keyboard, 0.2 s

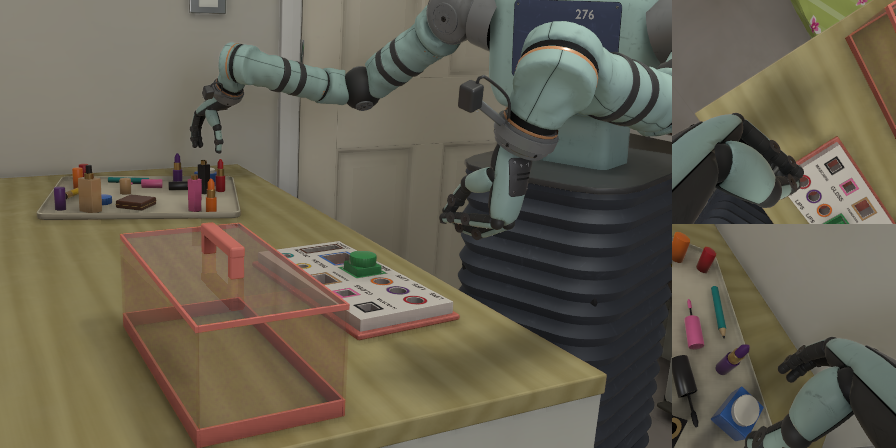R -258 306 1667, 0 100 0, -68 0 74, 63, tips 13 2 104, 20 77 106, 5 77 106. L 136 229 861, -60 48 64, -33 -88 35, 0, tips 10 -34 103, 18 -39 104, 3 -41 105. Base. Camera 1195, 1 27 96, 100 -4 0

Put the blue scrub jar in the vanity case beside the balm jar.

R> a1 f24 x9 thumb 0 2 0 index 0 -2 0 middle 0 -2 0
